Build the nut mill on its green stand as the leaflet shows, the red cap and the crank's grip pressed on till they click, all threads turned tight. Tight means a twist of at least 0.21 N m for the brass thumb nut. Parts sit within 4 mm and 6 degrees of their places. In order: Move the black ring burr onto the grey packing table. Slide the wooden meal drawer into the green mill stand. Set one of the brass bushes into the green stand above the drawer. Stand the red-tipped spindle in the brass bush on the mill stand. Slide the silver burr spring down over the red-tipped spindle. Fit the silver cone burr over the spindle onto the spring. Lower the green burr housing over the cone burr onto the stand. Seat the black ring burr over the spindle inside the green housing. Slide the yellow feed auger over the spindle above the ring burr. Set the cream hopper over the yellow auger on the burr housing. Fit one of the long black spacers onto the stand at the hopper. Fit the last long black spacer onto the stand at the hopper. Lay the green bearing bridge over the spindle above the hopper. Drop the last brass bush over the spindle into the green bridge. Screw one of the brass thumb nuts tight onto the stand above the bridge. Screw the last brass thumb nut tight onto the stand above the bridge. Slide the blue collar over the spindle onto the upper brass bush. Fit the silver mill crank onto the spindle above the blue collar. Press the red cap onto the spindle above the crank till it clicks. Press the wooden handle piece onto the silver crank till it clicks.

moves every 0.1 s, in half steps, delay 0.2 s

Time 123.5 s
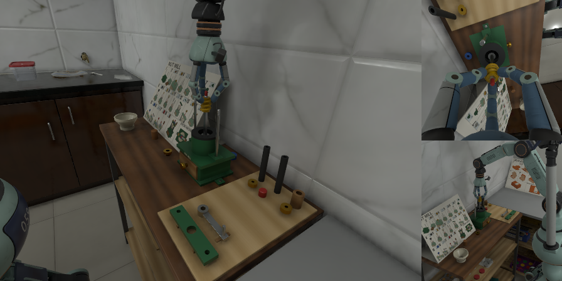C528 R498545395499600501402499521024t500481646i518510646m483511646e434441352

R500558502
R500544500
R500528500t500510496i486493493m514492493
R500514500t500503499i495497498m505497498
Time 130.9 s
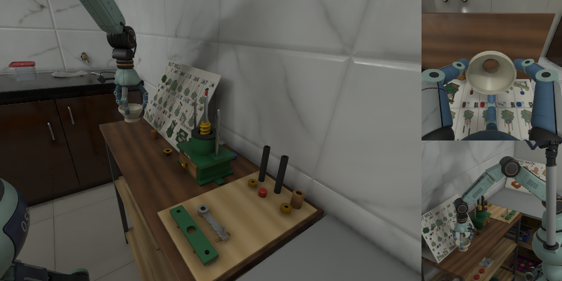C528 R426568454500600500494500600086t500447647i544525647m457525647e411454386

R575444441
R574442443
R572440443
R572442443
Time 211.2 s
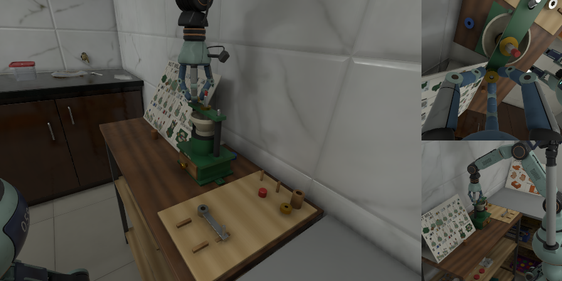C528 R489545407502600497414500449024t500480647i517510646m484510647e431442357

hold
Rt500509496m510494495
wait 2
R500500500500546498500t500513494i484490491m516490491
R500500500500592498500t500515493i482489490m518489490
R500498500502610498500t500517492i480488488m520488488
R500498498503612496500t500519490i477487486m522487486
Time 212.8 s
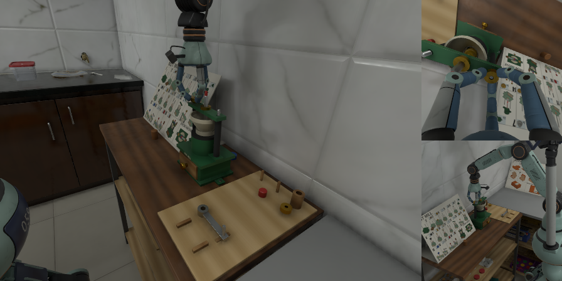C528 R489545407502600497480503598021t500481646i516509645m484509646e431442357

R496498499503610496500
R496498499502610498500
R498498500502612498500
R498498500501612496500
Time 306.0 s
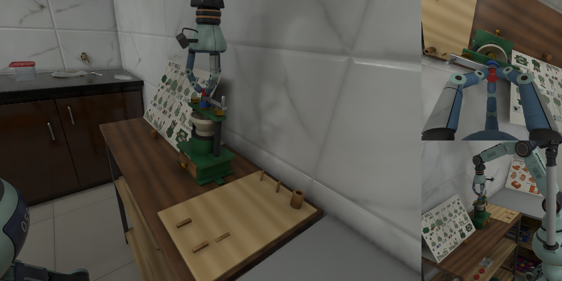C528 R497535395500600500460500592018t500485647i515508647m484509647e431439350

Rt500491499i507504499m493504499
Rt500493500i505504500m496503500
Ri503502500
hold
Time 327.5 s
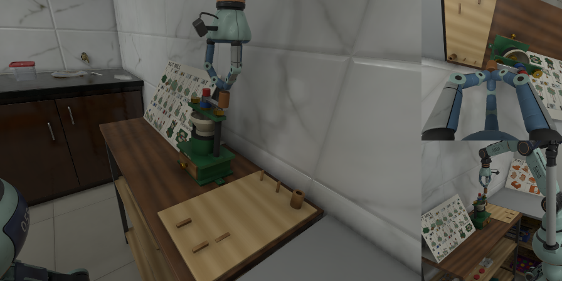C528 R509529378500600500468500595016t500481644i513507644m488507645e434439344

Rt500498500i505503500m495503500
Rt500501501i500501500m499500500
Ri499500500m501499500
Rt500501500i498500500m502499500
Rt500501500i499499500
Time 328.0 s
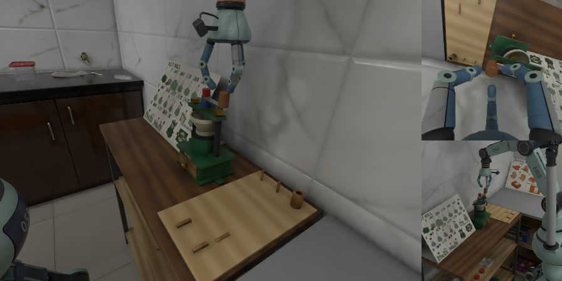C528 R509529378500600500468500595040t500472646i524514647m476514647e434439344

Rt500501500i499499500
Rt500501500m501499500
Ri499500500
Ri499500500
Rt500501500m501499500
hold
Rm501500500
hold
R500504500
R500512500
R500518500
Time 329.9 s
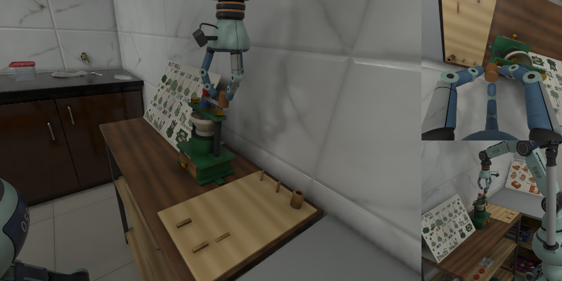C528 R509533378500600500468500595033t500476646i521512647m479512647e435439344

Rt500505500i495497500m505498500
Rt500502500i495497500m505498500
Rt500499500i499500500m505497500
Rt500505498i494496497m505497497
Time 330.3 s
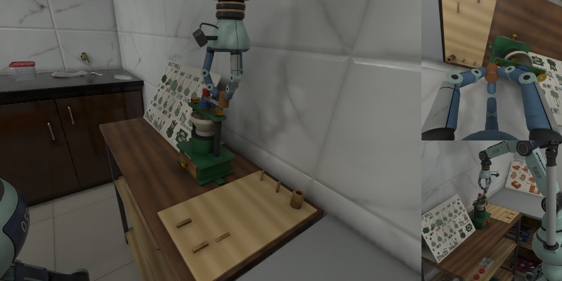C528 R509533378500600500468500595023t500480647i517510648m484510647e435439344

Rt500512495i487492492m512493493
Rt500513494i485491491m512493492
Rt500512495i486491492m512493493
hold
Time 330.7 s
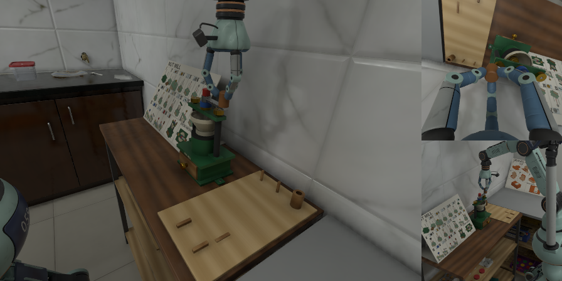C528 R509533378500600500468500595021t500481646i516509647m485509646e435439345

hold
R502494502i487491493
R502490502
hold
hold
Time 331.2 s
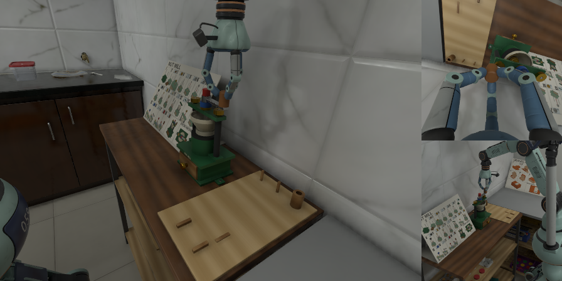C528 R509532378500600500468500595021t500481646i516510647m485509646e435439345

hold
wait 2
R500502500502500502500
R500506502504500503500t500508497i489493495m509494496
R500506502t500503499i496497499m503498499
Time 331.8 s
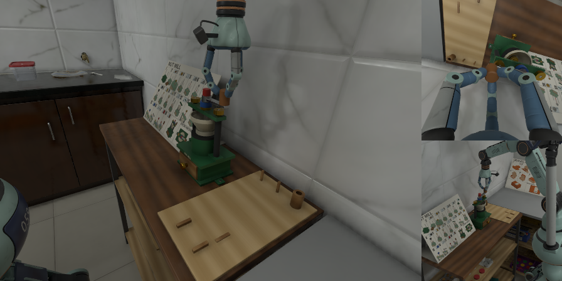C528 R509532378500600500468500595021t500481646i516510647m485509646e435439345

Rt500499500i501501500m499501500
Rt500497500i503502500m497502500
Rt500495499i504502499m496502499
Rt500494500i506503500m494503500
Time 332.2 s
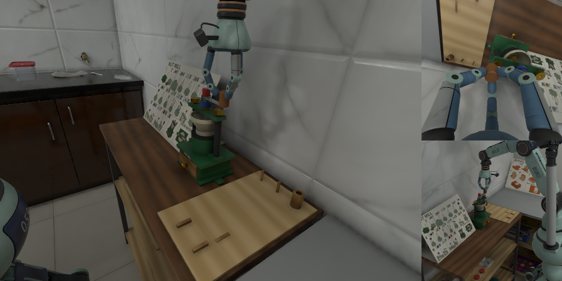C528 R509533379499600501468499595025t500479647i518511647m484510647e435440344

Rt500496500i504502500
Ri502501500
hold
hold
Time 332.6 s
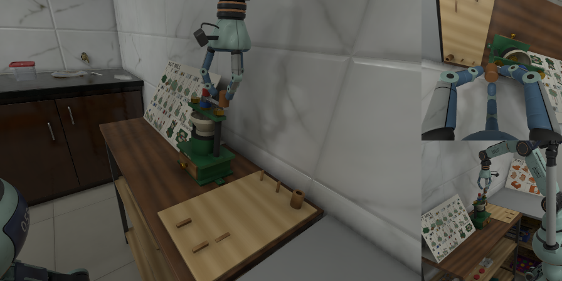C528 R509533379499600501468499595036t500474646i522513647m478513647e435440344

R500484500
R496464497t500494500i505503500m494503500
R480448486500504500500t500488500i510506500m489506500
R458442474500508500500
R434444461500512500500
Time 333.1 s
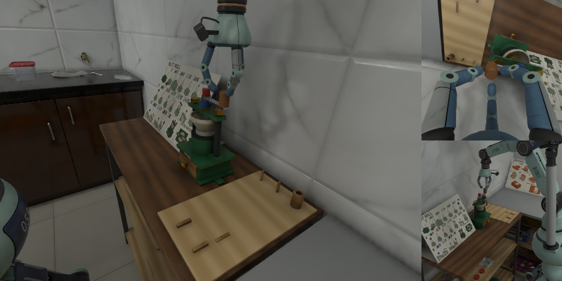C528 R508528378499600501468499595042t500470646i525514647m475515647e432437343

R420452452498516500500
R413470446498518502500
R409486444498520502500
R413494446498518502500
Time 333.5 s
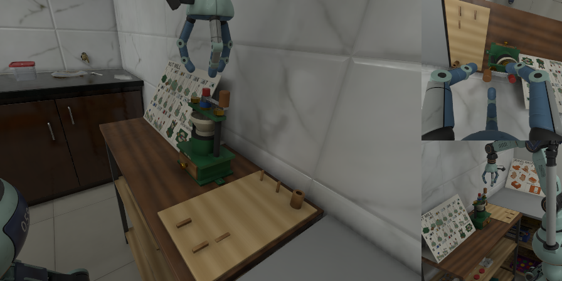C528 R494517369500600501478499597060t500462646i532519647m467519647e415428335

R422498452500516502500
R442500464500512502500
R463500479498508500500
R483502491
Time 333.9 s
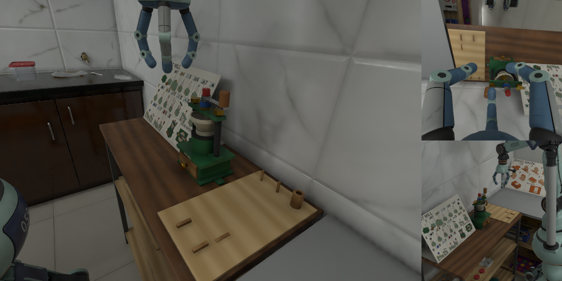C528 R475515359500600501490499600060t500462646i532519647m467519647e398423328

hold
R500500500500500502500
hold
hold
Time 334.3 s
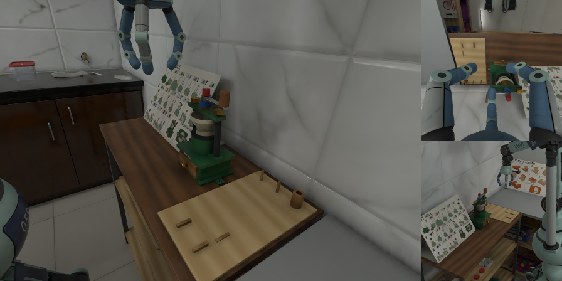C528 R472516357500600500493500600060t500462646i532519647m467519647e396423327

hold
hold
hold
hold
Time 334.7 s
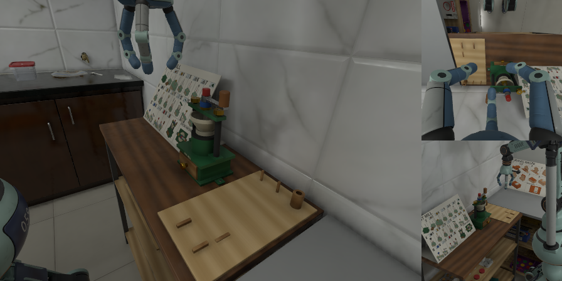C528 R472515357500600500493500600060t500462646i532519647m467519647e396423327

hold
hold
hold
hold
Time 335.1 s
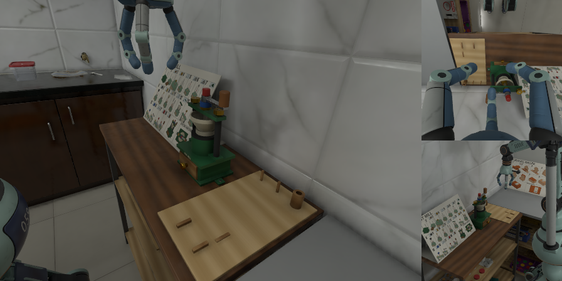C528 R472516357500600500493500600060t500462646i532519647m467519647e396423327

done
